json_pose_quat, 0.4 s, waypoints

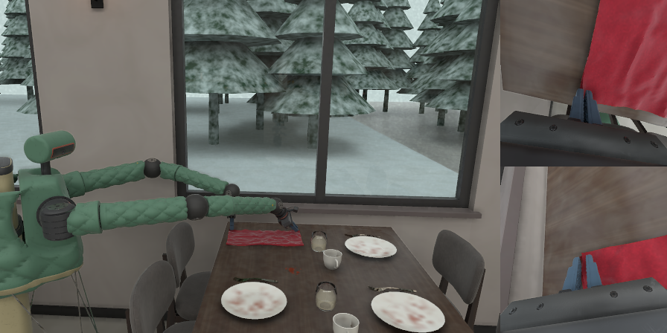R 1238 -297 30, 68 -3 -73, -43 -83 -36, 11. L 942 -102 26, 0 0 -100, -54 -84 0, 4. Camera -31 -1874 843, 51 83 -23, 85 -52 1
{"right": {"position": [1.238, -0.297, 0.030], "rotation": [0.093, -0.889, 0.279, -0.352], "gripper": 0.011}, "left": {"position": [0.942, -0.102, 0.026], "rotation": [0.001, -0.960, 0.281, 0.000], "gripper": 0.004}}

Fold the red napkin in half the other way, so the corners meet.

{"right": {"position": [1.242, -0.293, 0.036], "rotation": [0.092, -0.888, 0.278, -0.354], "gripper": 0.022}, "left": {"position": [0.946, -0.097, 0.029], "rotation": [0.002, -0.960, 0.281, -0.003], "gripper": 0.022}}
